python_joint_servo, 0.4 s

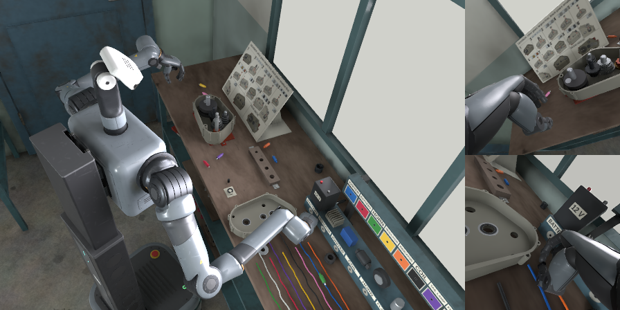R joints -16 39 7 106 49 -49 -13, 482 -445 7, 11 2 -99, 98 17 11, 0, tips 16 34 107, 25 54 109, 6 44 70, -13 40 62. L joints 4 62 2 114 58 -70 12, 551 400 195, 0 0 -100, -98 18 0, 32, tips 17 -23 124, 26 -71 125, 6 -71 125, -13 -40 67. Torso joints 686. Base. Camera -293 -779 1303, 49 45 -75, 72 -69 5
right.servo_j([-0.279, 0.685, 0.118, 1.858, 0.856, -0.856, -0.221])
right.gripper.move(0.000)
right.move_thumb(0.016, 0.034, 0.107)
right.move_index(0.025, 0.054, 0.109)
right.move_middle(0.006, 0.044, 0.070)
right.move_ring(-0.013, 0.040, 0.062)
left.servo_j([0.062, 1.078, 0.041, 1.998, 1.017, -1.220, 0.218])
left.gripper.move(0.032)
left.move_thumb(0.017, -0.023, 0.124)
left.move_index(0.026, -0.071, 0.125)
left.move_middle(0.006, -0.071, 0.125)
left.move_ring(-0.013, -0.040, 0.067)
torso.move(0.686)
base.move(0.000, 0.000, 0.000)

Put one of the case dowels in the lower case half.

right.servo_j([-0.289, 0.710, 0.139, 1.921, 0.874, -0.901, -0.198])
right.move_thumb(0.018, 0.037, 0.106)
right.move_index(0.025, 0.051, 0.107)
right.move_middle(0.006, 0.044, 0.065)
right.move_ring(-0.013, 0.041, 0.059)
left.move_thumb(0.017, -0.022, 0.124)
left.move_index(0.025, -0.072, 0.125)
left.move_middle(0.006, -0.071, 0.124)
left.move_ring(-0.013, -0.040, 0.066)
